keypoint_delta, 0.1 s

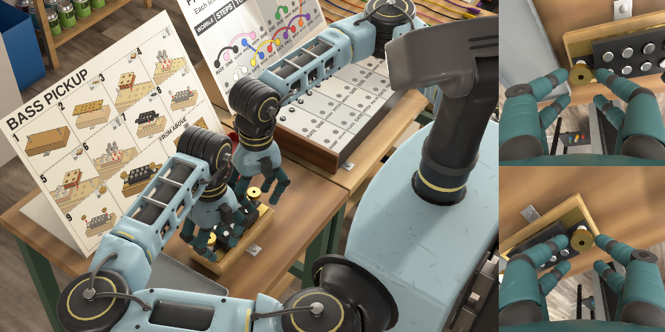R 29 938 794, 4 99 -10, 91 0 41, 30, tips 19 -23 131, 19 23 131, -19 23 131, -19 -23 131. L -47 940 688, 6 100 -6, 75 0 66, 30, tips 19 23 131, 19 -23 131, -19 -23 131, -19 23 131. Base. Camera 1016, 1 73 68, 100 -1 0

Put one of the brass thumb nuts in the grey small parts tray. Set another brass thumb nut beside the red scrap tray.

R498500503476499525490499460t500500500i500500500m500499500r500500500 L496500496495501470480501529t500500500i500500500m500500500r500500500 B500500500
